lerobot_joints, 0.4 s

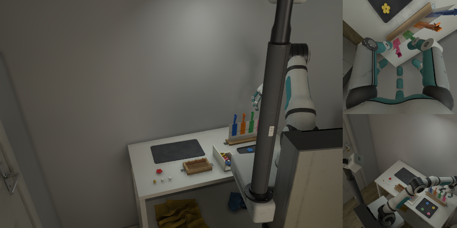R joints 14 43 76 9 63 -30, 690 -120 1014, 1 14 -99, 98 20 4, 65, tips 0 -41 147, 39 -12 147, 24 32 147, -24 32 146, -39 -13 147. Torso joints 727. Base. Camera -689 489 1733, 89 -4 -46, -7 -100 -4
{"j1.pos": 14.0, "j2.pos": 43.2, "j3.pos": 75.5, "j4.pos": 9.1, "j5.pos": 62.9, "j6.pos": -30.2, "grip.pos": 41, "thumb_x.pos": 0.0, "thumb_y.pos": -40.6, "thumb_z.pos": 146.9, "index_x.pos": 38.6, "index_y.pos": -12.5, "index_z.pos": 146.5, "middle_x.pos": 23.9, "middle_y.pos": 32.4, "middle_z.pos": 146.6, "ring_x.pos": -23.8, "ring_y.pos": 32.4, "ring_z.pos": 146.4, "little_x.pos": -38.8, "little_y.pos": -12.6, "little_z.pos": 146.6, "t1.pos": 727.2, "forward.pos": 0.0, "left.pos": 0.0, "turn_left.pos": 0.0}

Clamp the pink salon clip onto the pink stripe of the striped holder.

{"j1.pos": 14.7, "j2.pos": 27.8, "j3.pos": 93.8, "j4.pos": 9.2, "j5.pos": 60.3, "j6.pos": -31.3, "grip.pos": 41, "thumb_x.pos": 0.0, "thumb_y.pos": -40.7, "thumb_z.pos": 146.9, "index_x.pos": 38.1, "index_y.pos": -12.2, "index_z.pos": 146.6, "middle_x.pos": 24.1, "middle_y.pos": 32.2, "middle_z.pos": 146.4, "ring_x.pos": -23.3, "ring_y.pos": 32.6, "ring_z.pos": 146.3, "little_x.pos": -38.2, "little_y.pos": -12.3, "little_z.pos": 147.0, "t1.pos": 727.1, "forward.pos": 0.0, "left.pos": 0.0, "turn_left.pos": 0.0}
